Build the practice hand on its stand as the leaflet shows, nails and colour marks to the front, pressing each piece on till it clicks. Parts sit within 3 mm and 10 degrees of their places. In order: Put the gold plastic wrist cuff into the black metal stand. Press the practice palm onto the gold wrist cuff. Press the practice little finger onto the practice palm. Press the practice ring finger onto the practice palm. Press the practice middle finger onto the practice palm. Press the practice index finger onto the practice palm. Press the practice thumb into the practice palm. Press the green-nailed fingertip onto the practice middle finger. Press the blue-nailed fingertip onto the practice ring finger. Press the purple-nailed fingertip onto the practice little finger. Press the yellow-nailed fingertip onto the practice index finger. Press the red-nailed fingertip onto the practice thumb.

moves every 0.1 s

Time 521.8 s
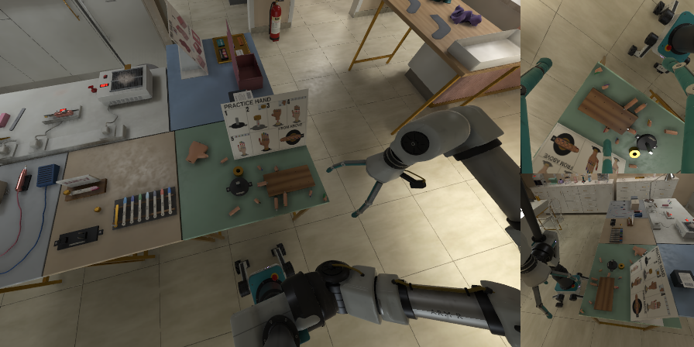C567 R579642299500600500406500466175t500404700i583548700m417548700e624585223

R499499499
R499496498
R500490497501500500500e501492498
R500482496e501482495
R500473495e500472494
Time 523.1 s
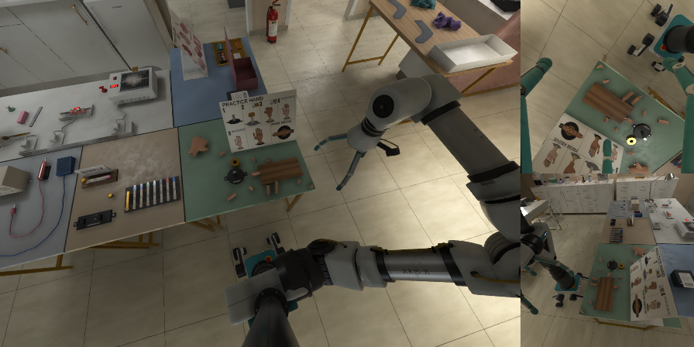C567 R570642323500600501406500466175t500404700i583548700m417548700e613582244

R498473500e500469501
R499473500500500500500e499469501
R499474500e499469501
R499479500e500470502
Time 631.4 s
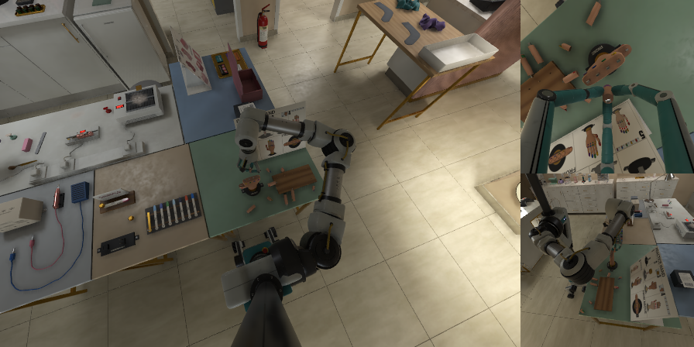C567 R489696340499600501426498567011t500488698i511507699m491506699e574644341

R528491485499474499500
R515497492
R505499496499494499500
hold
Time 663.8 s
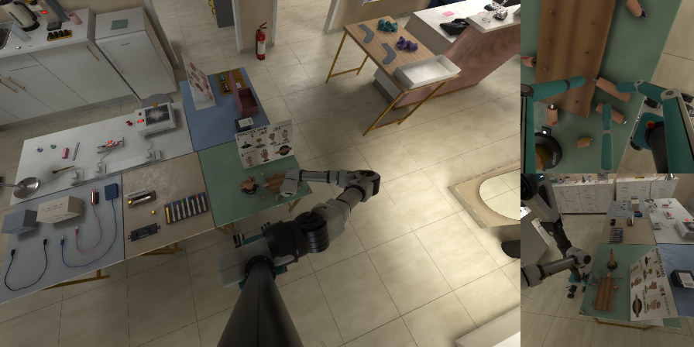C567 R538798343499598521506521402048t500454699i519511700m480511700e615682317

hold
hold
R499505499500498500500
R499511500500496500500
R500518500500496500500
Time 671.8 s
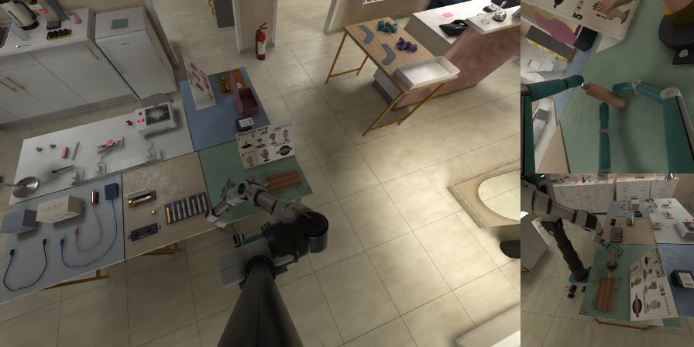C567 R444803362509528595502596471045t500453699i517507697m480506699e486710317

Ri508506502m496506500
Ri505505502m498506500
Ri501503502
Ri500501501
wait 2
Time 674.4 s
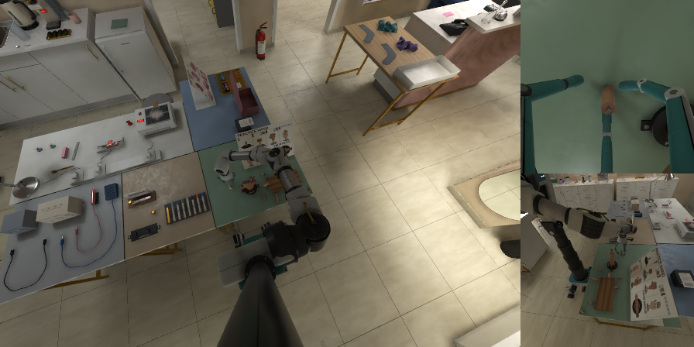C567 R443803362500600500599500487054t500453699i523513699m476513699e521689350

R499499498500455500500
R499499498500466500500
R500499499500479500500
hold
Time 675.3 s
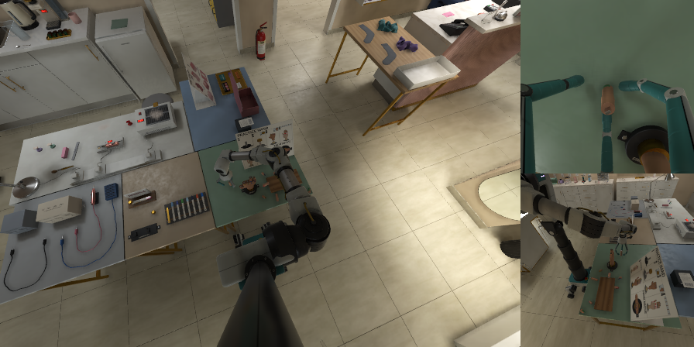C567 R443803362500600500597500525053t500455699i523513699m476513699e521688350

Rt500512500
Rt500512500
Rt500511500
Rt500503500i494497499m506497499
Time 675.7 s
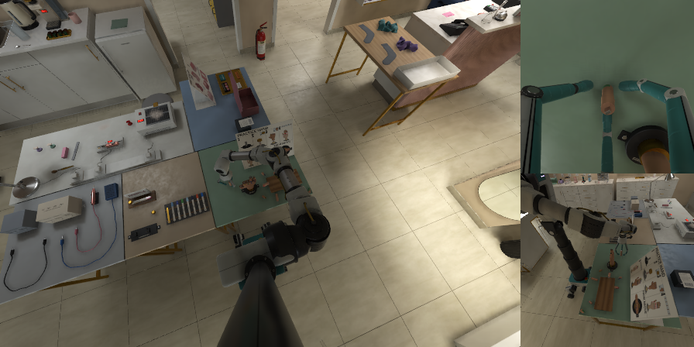C567 R443803362500600500597500525042t500471699i523513699m477514699e521688350

Rt500501500i500501500m500500501
Rt500502500i502501500m499501500
hold
hold
R501499498500501500500
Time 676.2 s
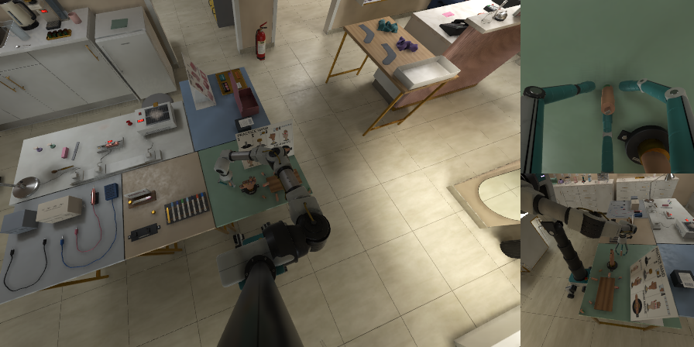C567 R443803362500600500597500525041t500473699i523513699m477514699e521688350

R502498498500502500500
hold
hold
hold
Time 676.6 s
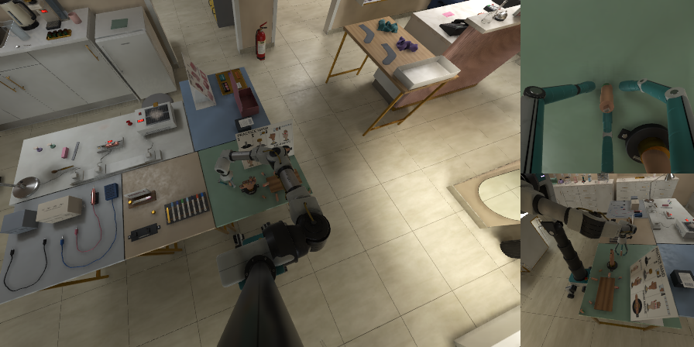C567 R443803361500600500597500523041t500473699i524513699m477514699e521688350

hold
Rt500505500i496498500m504497500
hold
Rt500505500i496498500
Rt500505500i496498500m504498500
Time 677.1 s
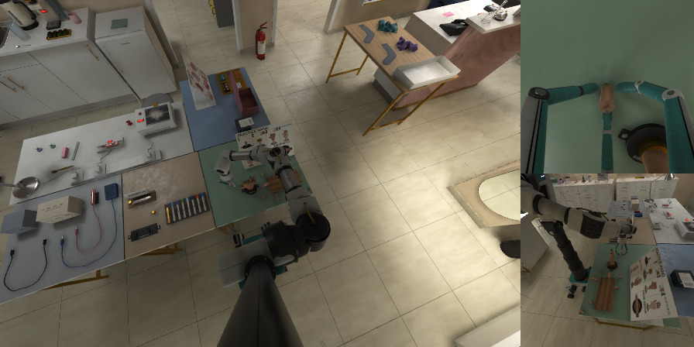C567 R443803361500600500597500523031t500479699i519511699m481511699e521688350

Ri496498500m504498500
Rt500505500i496498500m504498500
Rt500505500i496498500m504498500
Rt500505500i496498500m504498500
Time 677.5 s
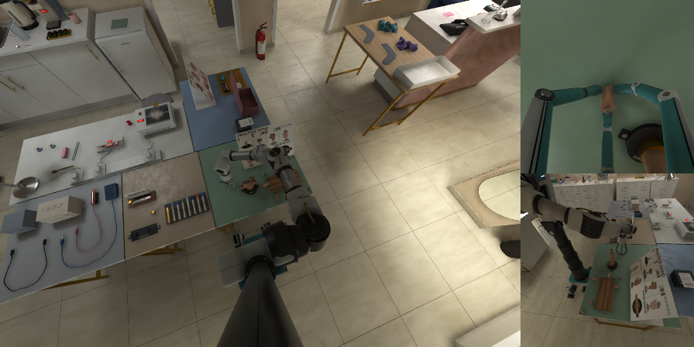C567 R443803361500600500597500523018t500486699i514508699m486508699e521688350

Rt500505500i497498500m504498500
Rt500505500i496497500m504498500
Rt500503499i497498499m503498499
Rt500508496i489493495m511493495
Rt500514494i481489492m518489492
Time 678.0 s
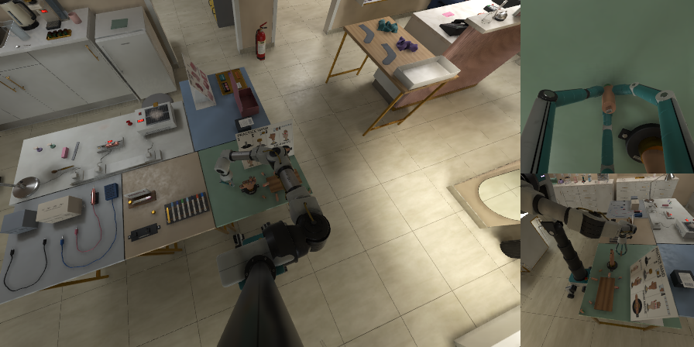C567 R443803361500600500597500523014t500488699i513508699m488507699e521688350

Rt500515494i479488491m520489491
hold
hold
R500496499
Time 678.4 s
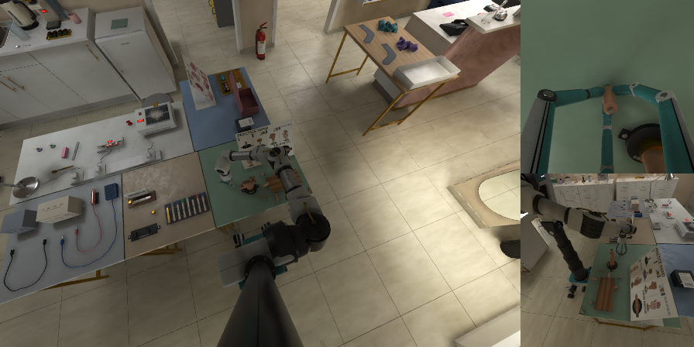C567 R443803361500600500597500523012t500490698i512508699m489506699e521688350

R500491499500499500500
R502481498500493500500
R504471498500484500500
R509461497501470500500
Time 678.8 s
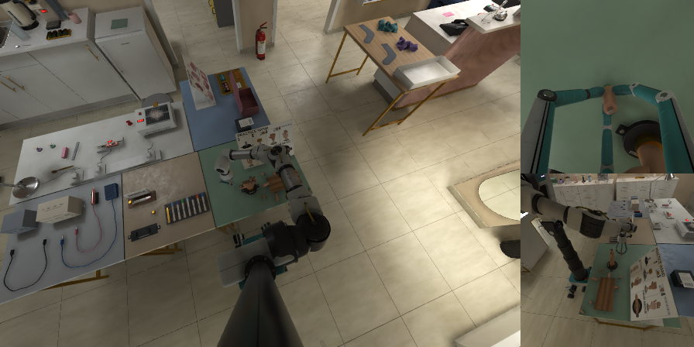C567 R444799361500600500596500529012t500490698i512508699m489506699e523686351

R514454496501457501500e524468514
R520451494501447501500m520491492e528462515
R524450493500443500500e532463513
R527451492500441500500
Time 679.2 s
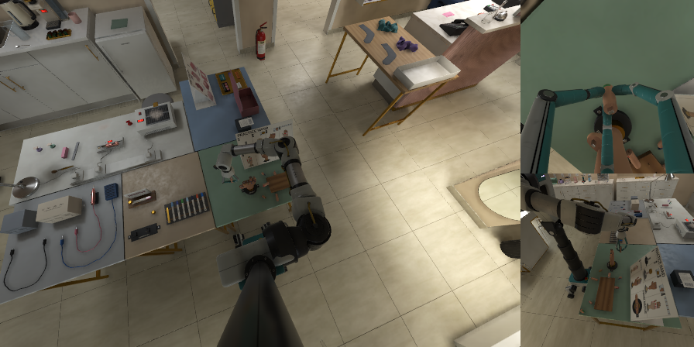C567 R449784360498600501568500573012t500490698i512508699m489507699e532674356

R529451491501441500500
R531453491501440500500
R533454490501440499500
R535456490501440499500
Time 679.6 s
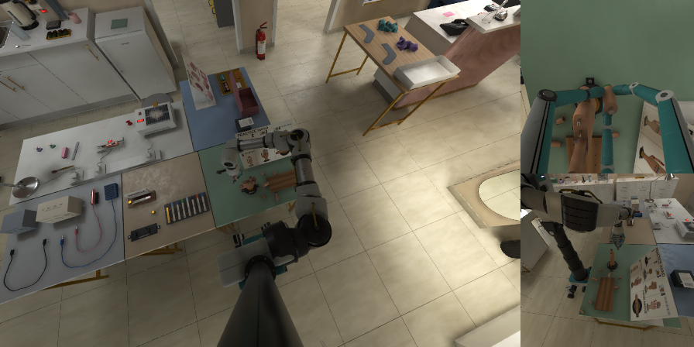C567 R459769358497600502509499600012t500490698i512508699m489507699e544663358

R536458490501440499500
R538463489502441499500e543472497
R538469489502444499500
R534479490501454499500
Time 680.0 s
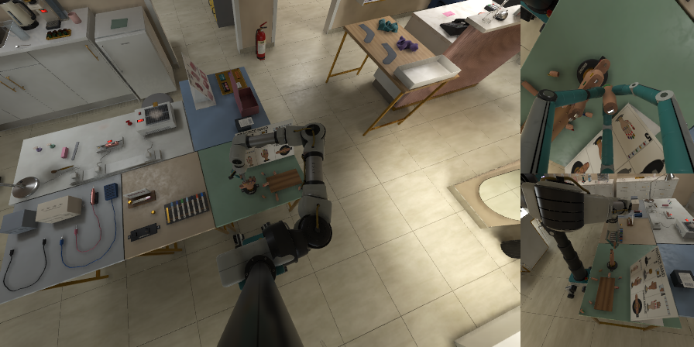C567 R471756355496600502447496584012t500490698i512508699m489507699e557654358

R526487492501465499500t500513496i479488491m521491492
R516495495500479499500
R507498496
hold
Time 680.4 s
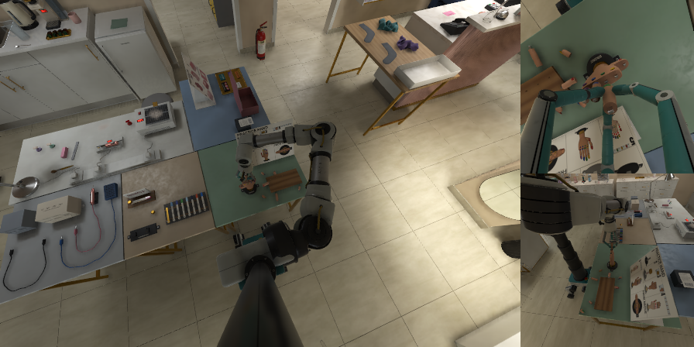C567 R477752353496600502423496564012t500490698i512508699m489507699e564651356

R499499498
hold
hold
R500505498
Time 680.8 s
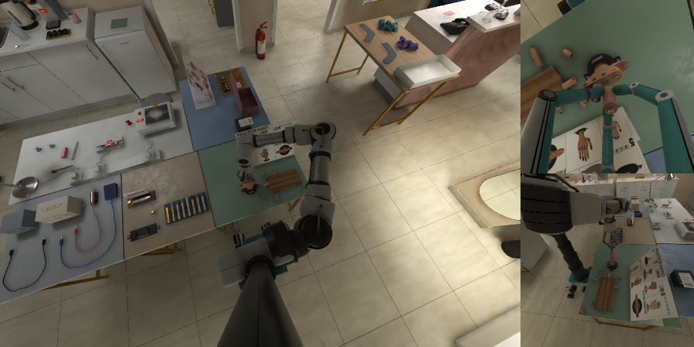C567 R478752353497600502423496563012t500490698i512508699m489507699e564651356

R500511498
R500518498
R500520499
R499518499
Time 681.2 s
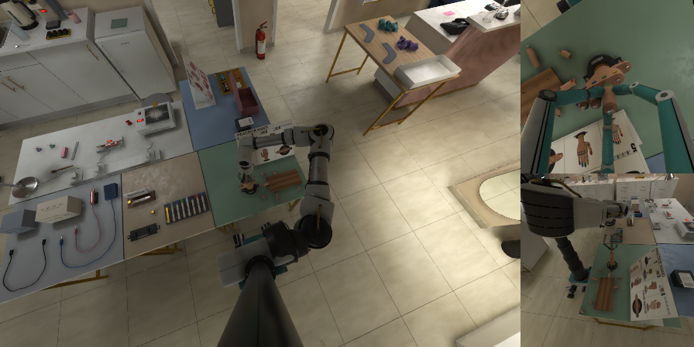C567 R478758353497600502423497564012t500490698i512508699m489507699e563654356

R499514499t500512496i478488490m521491491
R499509498
R500506498
hold
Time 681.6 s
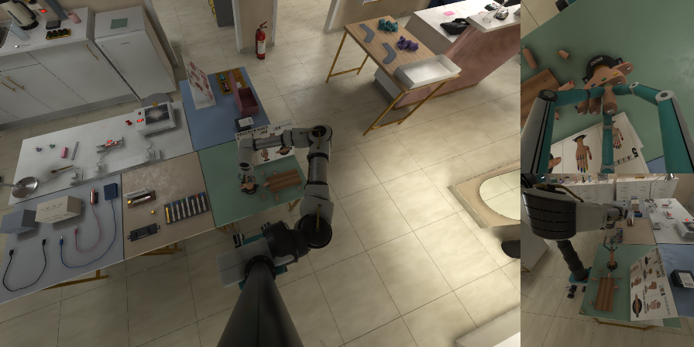C567 R478762353497600502423496564012t500490698i512507699m489507699e562656357

hold
hold
R499499499
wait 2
R499501499
R499504498
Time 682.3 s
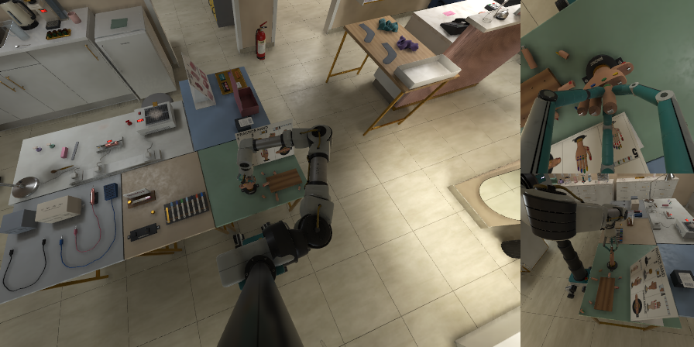C567 R478762353497600502423496564012t500490698i512507699m489507699e562656357

R500507498
R500509498
R500509499i478490491m521492492
R500510499
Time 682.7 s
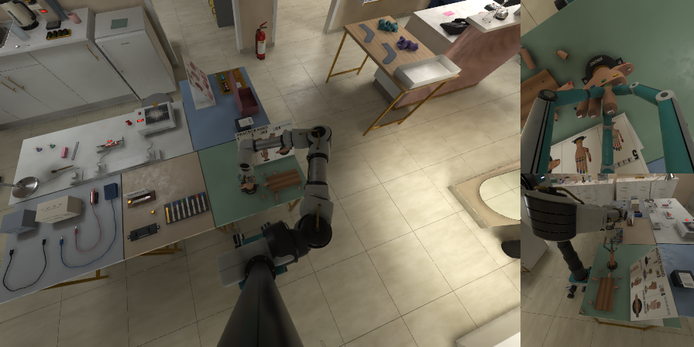C567 R477763353496600502423496564012t500490698i512507699m489507698e562657357

R500510499
Rt500514495i481488492m519489492
hold
hold
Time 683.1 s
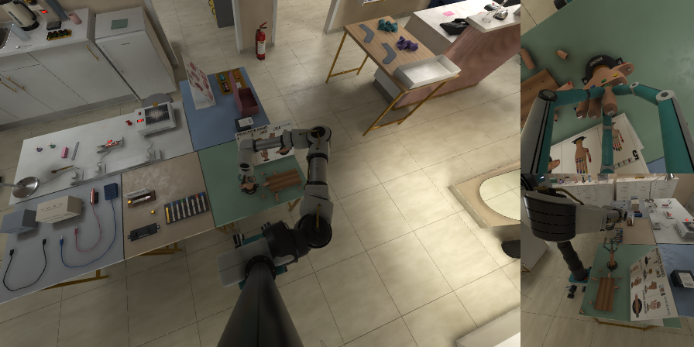C567 R477764354496600502423496564012t500490698i512507698m489506698e561658358

R500505499
R500501498
R500498498
R500495498
R499495498
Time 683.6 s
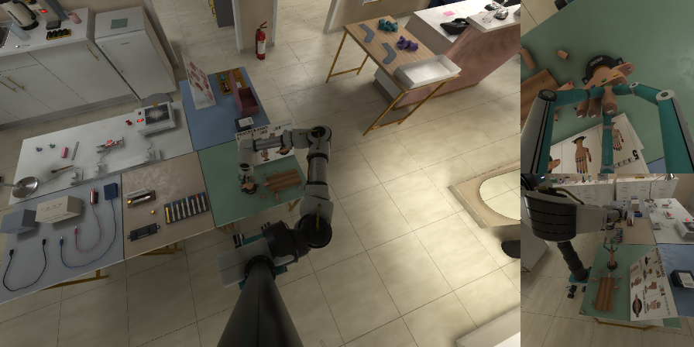C567 R478763353497600502423496564012t500490698i512507699m489506698e562657357

hold
R499496498
hold
hold
R499498498t500507497i490494496m510494496
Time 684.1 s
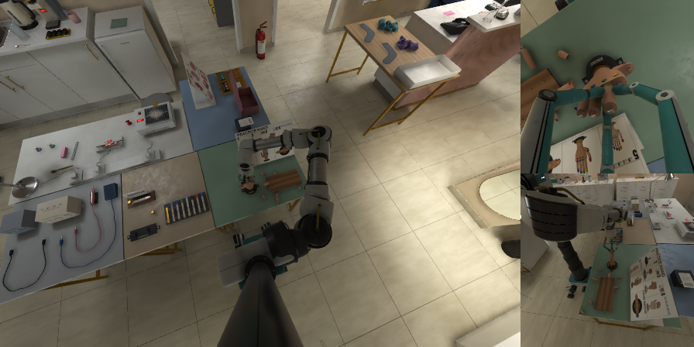C567 R478763353497600502423496564013t500489698i513507699m489507699e562657356

R499500498t500499500i499500500m500500501
Ri501500500m499500500
Rt500499500i501501500m499501500
R500500499t500499500i502501500m499501499
Rt500498500i502501500m498501500
Rt500493500i504502500m495503500
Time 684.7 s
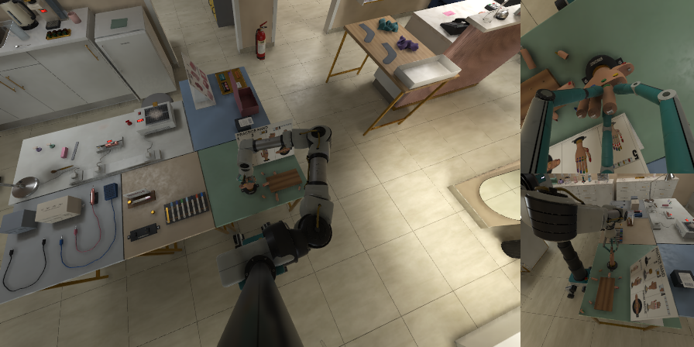C567 R478763353497600502423496564019t500486699i515509699m486508699e562657357

hold
Rt500495500
R499497499t500495501i504502501m496502501
R499491498t500493501i506503500m495503500
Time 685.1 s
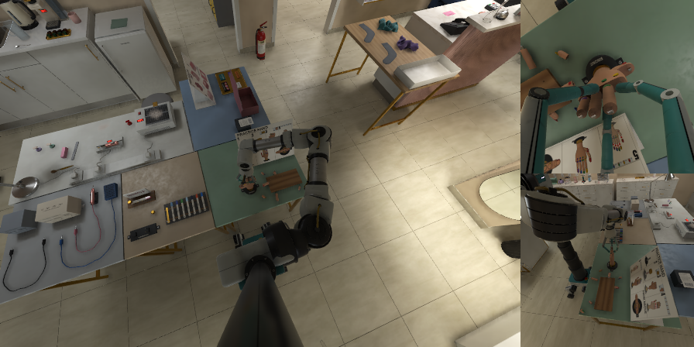C567 R478763353497600502423496564031t500478699i519511699m481511699e562657357

R499482499m495503500
R499471498t500497500
R503462500
R508455504e519475495
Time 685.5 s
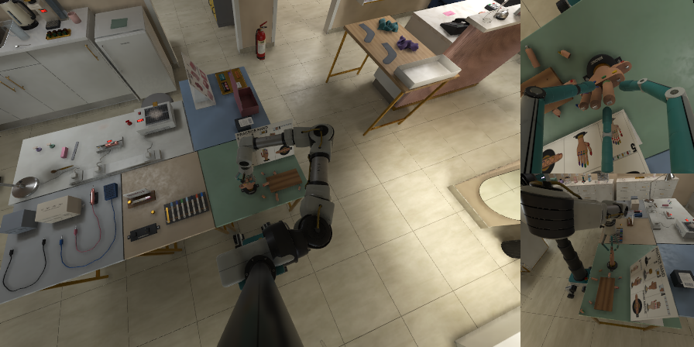C567 R478756353497600502423496564042t500473699i524513699m476514699e564654356

R520456508
R535461511
R550476509500502500500
R560494503499505500500
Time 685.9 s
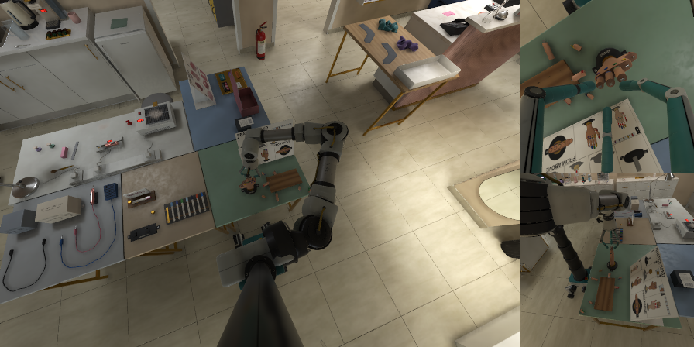C567 R487744356496600502423496564042t500473699i524514699m476514699e576647353

R563514495499512500500
R561531487499521499500
R555542481498531498500e545518474
R550549477498538498500e537519476
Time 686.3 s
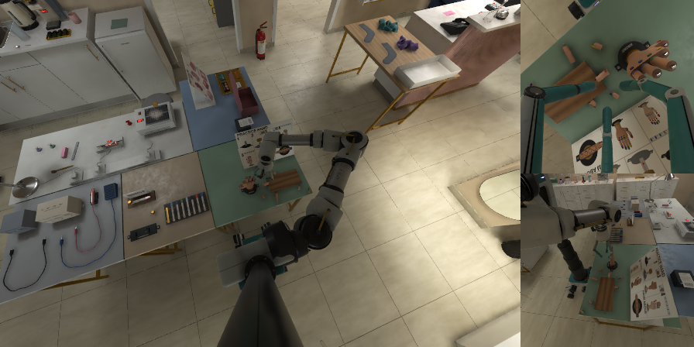C567 R506751354497600502437497577042t500473699i524514699m476514699e592651344

R544554473498540498500
R540557471499539498500
R535559468499533498500
R530561467499524498500
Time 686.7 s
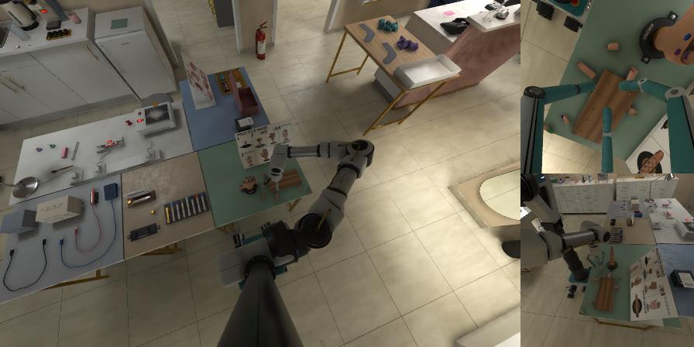C567 R520769346499600500475499597042t500473699i524514699m476514699e600658338

R525562466500515499500
R519562464e501525496
R514555466
R508544472500501500500
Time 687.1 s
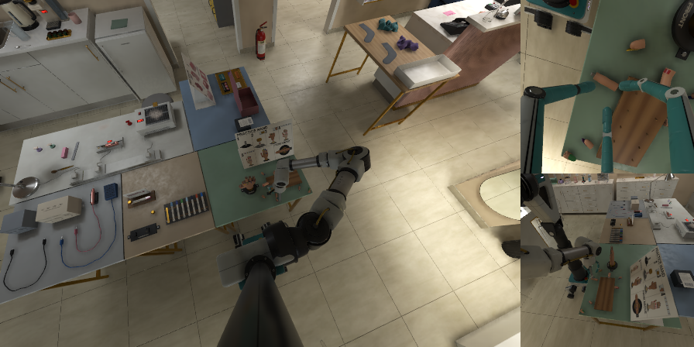C567 R527789335500600500488500599042t500473699i524513699m476514699e601667337

R504529481
R501515489
hold
hold
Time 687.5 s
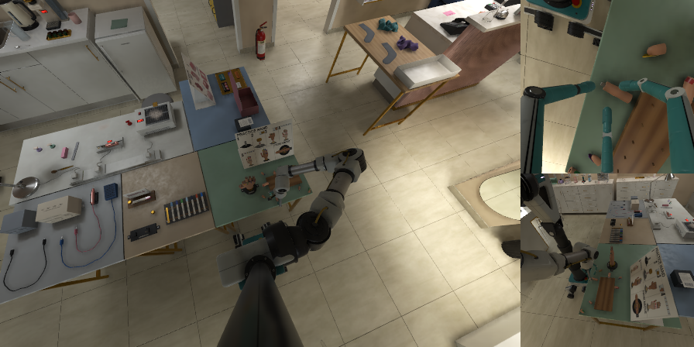C567 R529797331500600500488500599042t500473699i524513699m476514699e599671337

hold
hold
R500505499
R500511499
R500518499
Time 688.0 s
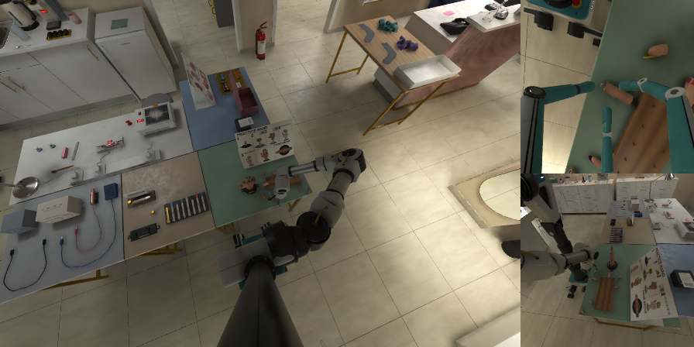C567 R529799331500600500488500599042t500473699i524514699m476514699e599672338

R500521500
R500518500
R499513499
hold
